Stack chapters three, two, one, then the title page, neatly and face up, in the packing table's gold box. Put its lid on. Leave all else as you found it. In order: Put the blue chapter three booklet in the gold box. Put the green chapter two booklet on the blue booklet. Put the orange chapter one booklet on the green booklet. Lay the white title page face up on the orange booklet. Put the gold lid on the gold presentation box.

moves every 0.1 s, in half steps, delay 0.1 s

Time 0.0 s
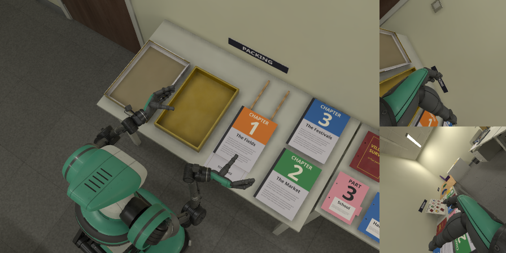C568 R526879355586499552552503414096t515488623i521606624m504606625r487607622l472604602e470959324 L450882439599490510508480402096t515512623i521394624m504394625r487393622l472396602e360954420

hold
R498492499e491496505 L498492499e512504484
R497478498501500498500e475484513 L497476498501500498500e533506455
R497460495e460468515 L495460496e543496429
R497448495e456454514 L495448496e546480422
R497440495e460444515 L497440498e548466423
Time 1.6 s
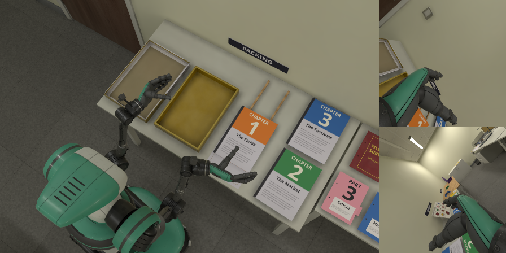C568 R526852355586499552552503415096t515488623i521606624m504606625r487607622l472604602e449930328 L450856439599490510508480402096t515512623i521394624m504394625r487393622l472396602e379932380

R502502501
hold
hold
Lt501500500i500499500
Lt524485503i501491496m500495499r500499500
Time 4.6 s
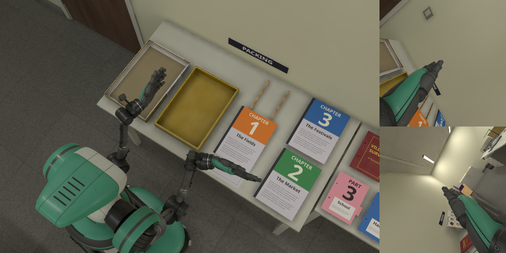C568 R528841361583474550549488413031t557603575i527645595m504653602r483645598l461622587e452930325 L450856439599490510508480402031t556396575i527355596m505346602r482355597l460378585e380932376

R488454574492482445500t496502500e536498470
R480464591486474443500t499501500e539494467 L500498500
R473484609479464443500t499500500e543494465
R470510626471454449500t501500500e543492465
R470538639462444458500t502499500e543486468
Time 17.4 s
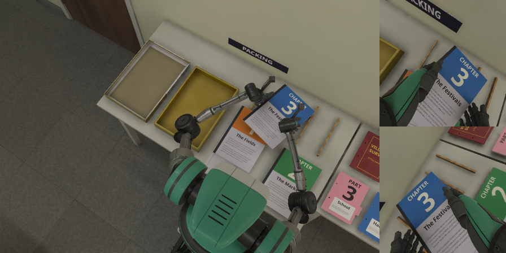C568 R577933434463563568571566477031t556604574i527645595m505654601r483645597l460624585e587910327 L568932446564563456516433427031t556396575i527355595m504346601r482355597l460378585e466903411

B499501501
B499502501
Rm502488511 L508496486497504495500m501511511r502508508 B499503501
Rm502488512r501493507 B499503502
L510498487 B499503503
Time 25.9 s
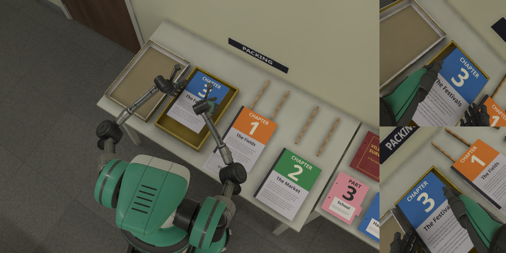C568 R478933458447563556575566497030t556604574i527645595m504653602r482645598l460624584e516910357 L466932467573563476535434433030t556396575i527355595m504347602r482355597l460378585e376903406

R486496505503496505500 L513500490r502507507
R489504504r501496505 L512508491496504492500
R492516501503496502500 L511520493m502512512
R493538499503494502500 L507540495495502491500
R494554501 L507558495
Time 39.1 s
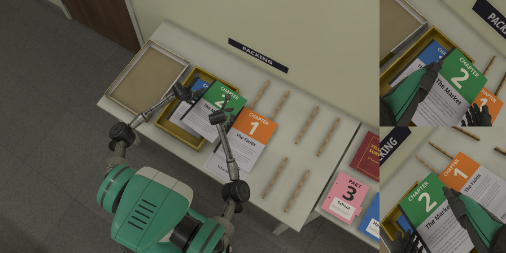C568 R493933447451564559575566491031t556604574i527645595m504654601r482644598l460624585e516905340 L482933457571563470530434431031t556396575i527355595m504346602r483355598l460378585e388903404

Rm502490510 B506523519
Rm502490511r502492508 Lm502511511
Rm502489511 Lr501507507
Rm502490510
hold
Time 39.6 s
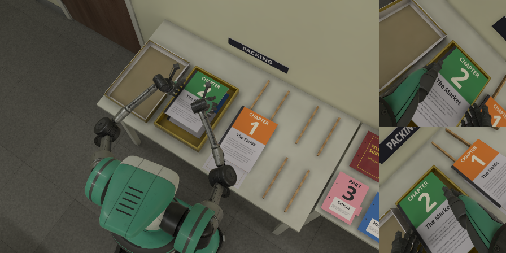C568 R476933458447564556575566496030t556604574i527645595m504654602r482644598l460624585e505905352 L465933467573563474534434433031t556396575i527355595m504346602r482355598l460378585e374903409

Lr501508507
Rr502493508 Lm502512511
hold
Lr501509509
Rr501493507
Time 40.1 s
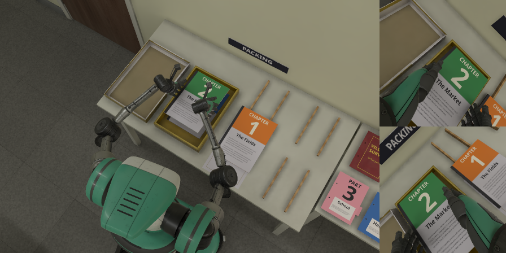C568 R477933458447564556575566496031t556604574i527645595m504654601r483645598l460624585e506905352 L465933467573563474534434433030t556396575i527355595m504347602r482356598l460378585e374903409

Lm501512511
Rm501489511
Rr502492508 Lm502512511r501508508
R488502503 L510502490m502511511
R490510503 L509512492r501507508
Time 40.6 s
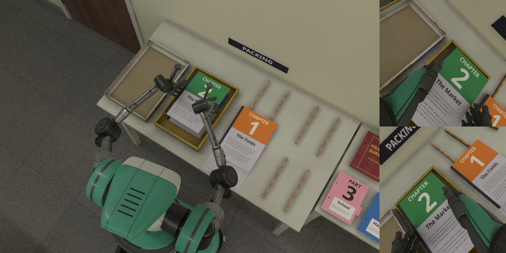C568 R477933458447564556575566496031t556604574i527645595m504654601r482645597l460624585e506905352 L465932467573564474534434433030t556396575i527355595m504348602r482356598l460378585e374903409

R490530503 L508532493496502492500
R493550502503494505500 L507552495r501505506
R494560501 L504560495m502510510
R494556501r501494506 L507556495m502509509r501505506
R494542501 L507544495r502507507
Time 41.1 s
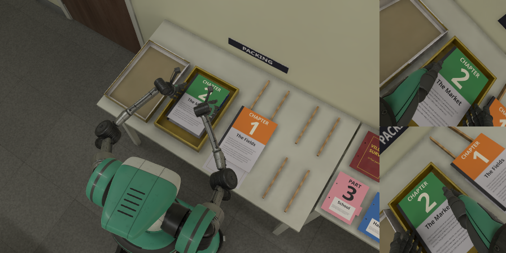C568 R478943458446563555575566497030t556604574i527645595m504652603r483643599l460624585e505909350 L464942467573562473533433434030t556396575i527355595m504348604r482357600l460378585e374907407

R494528501r501496504 L507532495498500496500m502508508r501506505
R493514502503500502500m501492508 L507516495500500497500m501507507r501504504
R493506502502500501500r501497503 L508506496501500498500r501504504
R495502503500502497500m501493507r501498502 L508502496502498501500m501507506r501503503
R496502505497504495500m501494506e497482513 L508504499503496505500m501506506
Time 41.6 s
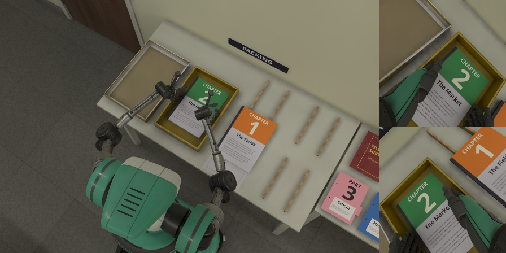C568 R478950457446563556575566497029t556604574i527645595m504651604r483642600l460624585e504911349 L464950468573563474534434433029t556396575i527355595m505350606r483358601l460378585e374909405

R499502504495506493500r501499501 L507504501505494507500m501505505r500502502
R502500504497504495500r501500500e499482512 L506502499503496505500m500504504r500501501
R499500502500502497500r500502498 L503500500m500501500r500500499
Rr499503497 Lm500500499
R500498500500500500500m501497503r499503497 Lm500499499r500498498
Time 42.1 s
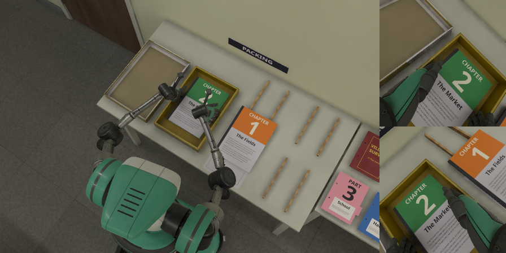C568 R478951458452568555578562492028t556604574i527645595m504649607r484642601l460624585e503908351 L465951468571568479540438433028t556396575i527355595m505352608r483360603l460378585e376909406

R500498500m501498502 Lm500499499r500496495
Lm500499499r499496496
Rm501499501 Lm500499499
Rm501500500
Rm500501499 Lm500499499
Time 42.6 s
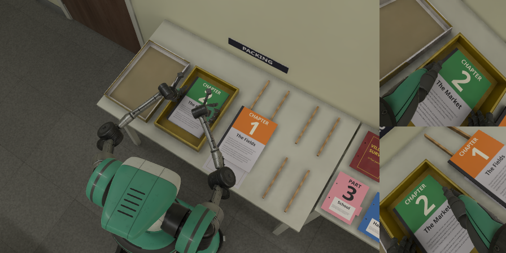C568 R478951458452568555578562492028t556604574i527645595m505648608r483645598l460624585e503908351 L465951468571567479539437433029t556396575i527355595m505349604r482355597l460378585e376909406

Rm500502498 Lm500498498
Rm499505495
Rm499504495
Lm500499499
hold
hold
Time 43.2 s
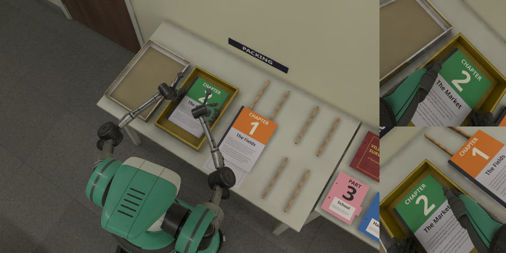C568 R478951458452568555578562492030t556604574i527645595m505653602r483645598l460624585e503908351 L465951468571567479539437433030t556396575i527355595m505347602r482355597l460378585e376909406

R500492500 L500492500
R500480500e512486504 L498480499
R500458500e521474509 L498456499
R501434498e521468509 L501432498
R513424487e528476499 L513420490
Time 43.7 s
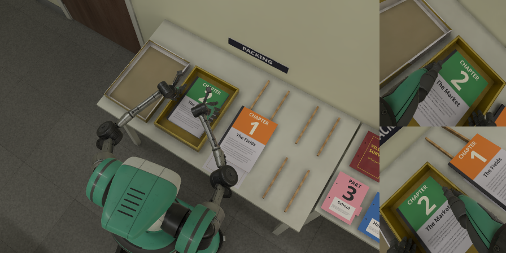C568 R478945458452568556578562492030t556604574i527645595m504653602r483645598l460624585e506905352 L465945468571567479539437433031t556396575i527355595m505346602r482355597l460378585e375908406

R535426471e545488485 L534424473
R559450454500498503500e564506466 L556448455498502499500
R578476442502496504500e573524445 L574474441
R589496435502496504500e571534431 L582492434497502498500
R590498433502496504500 L585496434498502496500
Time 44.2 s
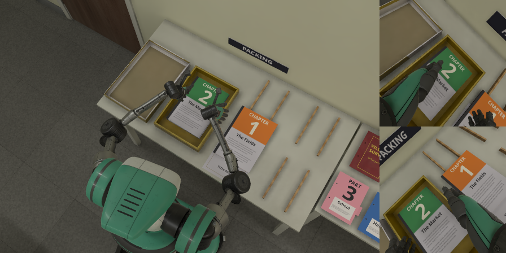C568 R492932448451567556578563493030t556604574i527645595m504653602r483645598l460624585e519904346 L478932458571567478539437433031t556396575i527355595m505346602r482355597l460378585e381904409

R589498432502496504500 L583498433498502496500
R589496432502496504500 L582496434498502496500e552502495
R589498432502498504500 L582496434498502496500
R589498432502498504500 L582496434
R589498432 L583498433497502498500
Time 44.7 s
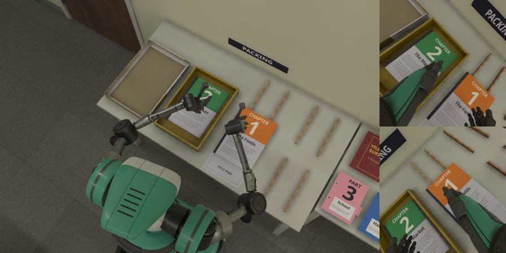C568 R518932428447563556575566497030t556604574i527645595m504653602r483645598l460624585e537910321 L502931439573564476535434433031t556396575i527355595m505346602r482355597l460378585e398906407

R590496433500496503500e544488420 L583496433497502498500
R585498437502496504500 L576496438498502496500
R577498444 L569496445
R559498454502498501500 L554498456
R539498470 L535498471498500499500e527490491
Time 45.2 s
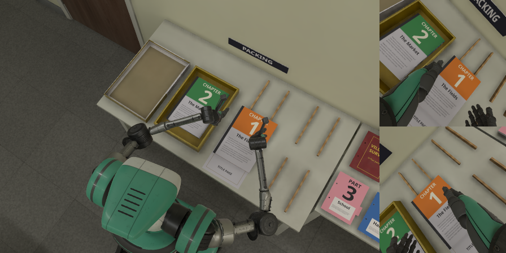C568 R537931413444562556574567500030t556604574i527645595m504653602r483645598l460624585e545907305 L520930425574562474533433434031t556396575i527355595m505346602r482355597l460378585e411906403

R520498485 L517500485
hold
R500500500
hold
L500498500
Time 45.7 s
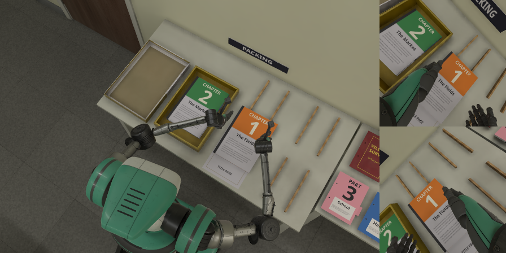C568 R541931410444561556574567500030t556604574i527645595m504653602r483645598l460624585e546906301 L523930422575561474533432434031t556396575i527355595m505346602r482355597l460378585e415905401

R498506499 L500506500501500498500
R497516498503500500500 L500516497504500498500
R498538496504500498500 L500538497505500497500
R498560493507500495500 L501560496507500495500
R497572495505500497500 L502570497505500497500
R497568500 L503568500
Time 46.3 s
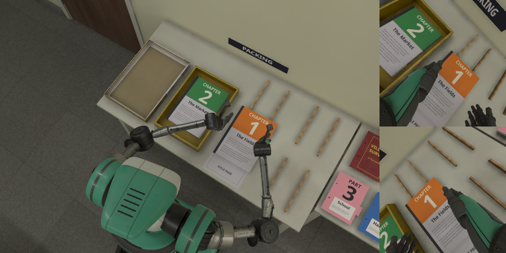C568 R540938410445561557575566502030t556604574i527645595m504653602r483645598l460624585e545908297 L524938421576560475531434432031t556396575i527355595m505346602r482355597l460378585e413909400

R499554504 L503554500
R499538504 L503538500
R496520502 L504520498
R493508502 L505508497
R489502504 L511500493
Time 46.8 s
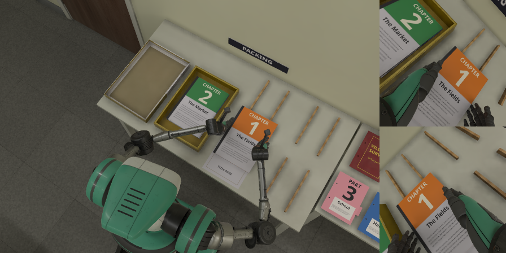C568 R540951410445560558575566503030t556604574i527645595m504653602r483645598l460624585e543912296 L524951421576560476530434431031t556396575i527355595m505346602r482355597l460378585e413913397

R485500509r499500500 L513498493e510492500
R484500510502500501500m500500501r498499500 L513498493
R485500509m500499502 L512498491
R488498506r499497503 L510498490r501502502
Rm501497504r499498502
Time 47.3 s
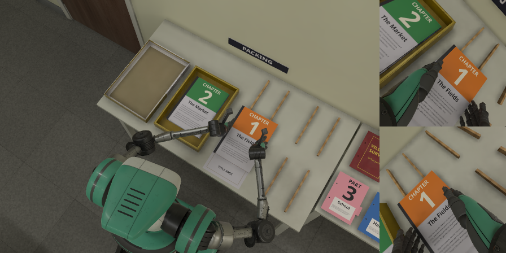C568 R537951412446561558576565502032t556604574i527645595m504657597r482648593l460624585e542913298 L527951420576561477531435431032t556396575i527355595m504343598r482352594l460378585e416912396

Rm501496505r499498503 Lm500505506r501504505
Rm502495506r499497504 Lm500506507r501504505
Rm502494507 Lm500507508
R492492504m502493508r500495506 L507490495r502505506
R492480504m502492509r500495507 L505478494m501507508r502506507
R492456504r501495507 L505456494m501507508r502506507
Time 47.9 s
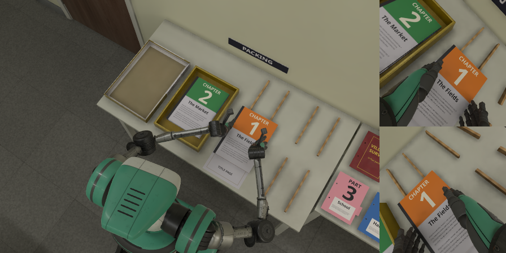C568 R537951412447561558576565502032t556604574i527645595m503657597r481648593l460624585e542913298 L527951420575562477532435431032t556396575i527355595m504344598r482353594l460378585e416912396

R492432504m503492509r501493509e514478508 L505432494m501508509r502507508
R478418516m503492509r501494507 L492418504m501508509
R455418531m503492509r501494507 L471418521m501509510r502507508
R429440549502498504500m503492509r501494507 L446438539m501509510r502507508e455486531
R410470564m503492510r501493507 L428470553495504496500m501510510r502507508e437496529
